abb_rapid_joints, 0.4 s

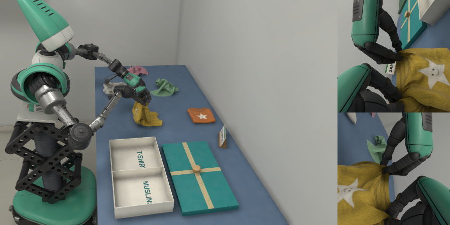R joints 50 49 -46 121 48 -49 -17, 539 -69 153, 58 3 -82, 32 91 26, 1, tips 15 37 124, 21 52 126, 9 53 127, -13 47 122, -28 49 110. L joints 74 50 -74 123 36 -49 11, 529 38 151, 57 4 -82, -41 88 -24, 0, tips 18 -40 125, 23 -55 126, 9 -53 126, -12 -47 122, -28 -49 109. Torso joints 231. Base. Camera 317 -1515 990, 21 83 -52, 98 -20 7
T_ROB_R: MoveAbsJ [50.0,48.5,-46.4,120.9,47.9,-49.3,-17.0], vmax, fine, tool0;
T_ROB_R: g_MoveTo 0.6;
T_ROB_R: Set_thumb [15.0,36.8,124.4];
T_ROB_R: Set_index [21.2,51.8,126.1];
T_ROB_R: Set_middle [9.2,53.0,126.6];
T_ROB_R: Set_ring [-12.6,47.3,121.5];
T_ROB_R: Set_little [-27.6,49.4,109.5];
T_ROB_L: MoveAbsJ [73.6,50.1,-73.7,122.8,35.6,-49.0,11.0], vmax, fine, tool0;
T_ROB_L: g_MoveTo 0.0;
T_ROB_L: Set_thumb [17.6,-40.4,125.0];
T_ROB_L: Set_index [22.6,-55.5,126.4];
T_ROB_L: Set_middle [9.0,-53.4,126.4];
T_ROB_L: Set_ring [-12.5,-47.2,122.0];
T_ROB_L: Set_little [-27.5,-48.9,109.3];
Set_torso [230.6];
Set_base [0.0,0.0,0.0];

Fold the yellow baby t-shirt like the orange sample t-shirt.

T_ROB_R: MoveAbsJ [50.1,48.3,-46.5,120.3,48.2,-49.2,-17.3], vmax, fine, tool0;
T_ROB_R: Set_thumb [21.1,77.7,101.3];
T_ROB_R: Set_index [18.9,26.6,113.0];
T_ROB_R: Set_middle [4.6,38.3,118.6];
T_ROB_R: Set_ring [-12.6,47.8,121.5];
T_ROB_R: Set_little [-27.5,49.4,109.5];
T_ROB_L: MoveAbsJ [73.6,50.0,-73.8,122.3,35.9,-48.7,10.8], vmax, fine, tool0;
T_ROB_L: Set_thumb [21.4,-82.4,100.2];
T_ROB_L: Set_index [18.6,-30.4,114.3];
T_ROB_L: Set_middle [5.4,-39.3,118.9];
T_ROB_L: Set_little [-28.0,-49.4,109.3];
Set_base [-69.4,-3.9,0.0];
